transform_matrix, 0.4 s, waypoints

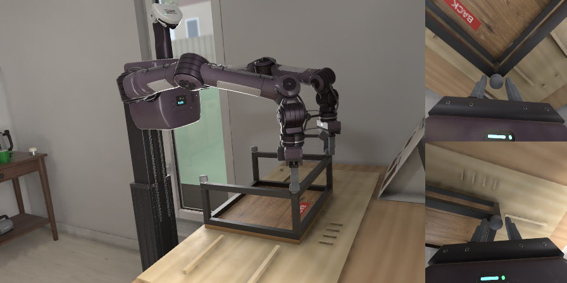R 652 -206 199, 0 0 -100, 35 -94 0, 40. L 647 213 195, 0 -1 -100, -62 79 -1, 42. Base. Camera 996 -1176 564, -53 83 -21, 85 52 -9
right matrix: 0.937 0.348 0.002 0.652 0.348 -0.937 -0.001 -0.206 0.002 0.002 -1.000 0.199; gripper: 0.040
left matrix: -0.788 -0.616 0.002 0.647 -0.616 0.788 -0.005 0.213 0.002 -0.005 -1.000 0.195; gripper: 0.042
base: 0.000 0.000 0.000

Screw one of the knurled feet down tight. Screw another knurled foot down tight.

right matrix: 0.937 0.350 0.004 0.652 0.350 -0.937 -0.001 -0.207 0.003 0.002 -1.000 0.196; gripper: 0.025
left matrix: -0.788 -0.616 0.002 0.646 -0.616 0.788 -0.005 0.213 0.002 -0.005 -1.000 0.195; gripper: 0.025
